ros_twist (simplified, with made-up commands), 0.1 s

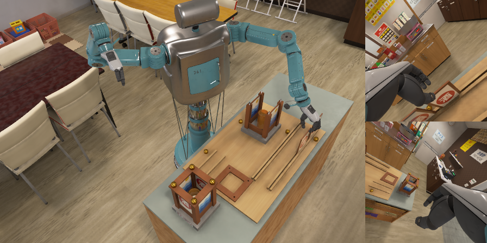R 240 -469 1356, 1 0 -100, 100 0 1, 20, tips 15 22 124, 15 71 126, 7 43 74. L 646 315 992, 0 0 -100, -93 -37 0, 22, tips 15 -28 124, 21 -65 125, 4 -65 125. Base. Camera 1279 -565 2101, -65 22 -73, 42 90 -10

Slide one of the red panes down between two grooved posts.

right_twist: {linear: {x: 0.000, y: 0.000, z: 0.000}, angular: {x: 0.00, y: 0.00, z: 0.00}}
right_gripper: {position: 0.021}
right_thumb: {thumb_x: 0.000, thumb_y: 0.000, thumb_z: 0.000}
right_index: {index_x: 0.000, index_y: 0.000, index_z: 0.000}
right_middle: {middle_x: 0.000, middle_y: 0.000, middle_z: 0.000}
left_twist: {linear: {x: 0.003, y: 0.000, z: -0.025}, angular: {x: 0.00, y: 0.00, z: 0.00}}
left_gripper: {position: 0.022}
left_thumb: {thumb_x: 0.000, thumb_y: 0.000, thumb_z: 0.000}
left_index: {index_x: 0.000, index_y: 0.000, index_z: 0.000}
left_middle: {middle_x: 0.000, middle_y: 0.000, middle_z: 0.000}
cmd_vel: {linear: {x: 0.000, y: 0.000}, angular: {z: 0.00}}
